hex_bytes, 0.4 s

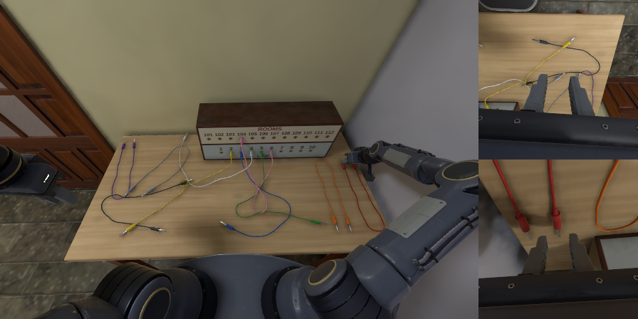R 508 716 547, -1 87 49, -100 0 -3, 29. L -391 390 193, 0 99 11, -100 -1 5, 28. Base. Head 0 52. Camera 772, 0 79 61, 100 0 0

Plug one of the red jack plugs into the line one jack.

8D78079747FF7FF80FBD2800800800800800800BDE800800800800800
